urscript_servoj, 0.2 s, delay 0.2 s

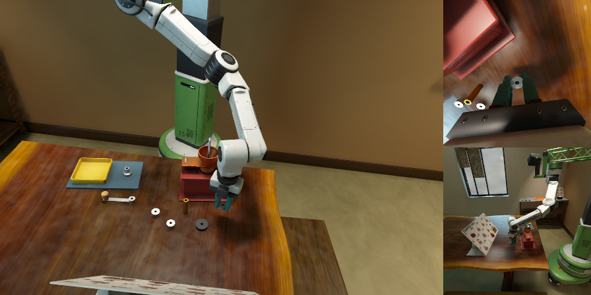R joints -104 63 95 56 -69 -71 33, 532 514 67, 0 0 -100, -17 99 0, 25. Torso joints 545. Base. Camera 1128 752 800, -72 -33 -61, -49 87 11
servoj([-1.8103, 1.0920, 1.6662, 0.9743, -1.2081, -1.2410, 0.5811])
rq_move(186)
set_torso([0.545])
set_base([0.000, 0.000, 0.0000])

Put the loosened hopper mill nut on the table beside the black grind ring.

servoj([-1.7524, 1.0244, 1.6598, 0.8220, -1.2000, -1.1479, 0.9329])
rq_move(199)
set_base([0.000, 0.000, -0.0001])
